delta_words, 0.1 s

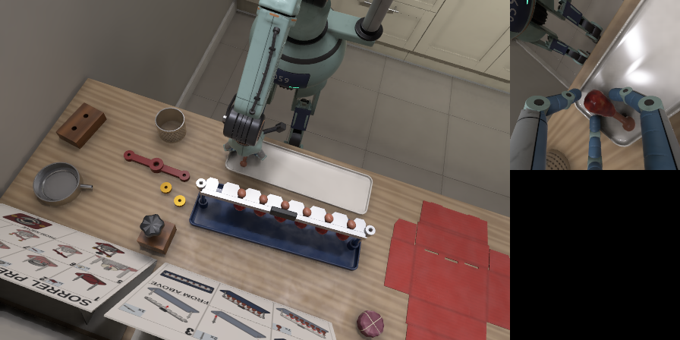R 56 881 527, 9 93 37, -22 38 -90, 48, tips 0 -31 146, 28 16 146, -28 16 146. Base. Camera 910, 8 89 45, 100 -9 0

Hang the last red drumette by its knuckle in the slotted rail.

R down 2 tipaway 0t500501500i500500500m499500500 B500500500
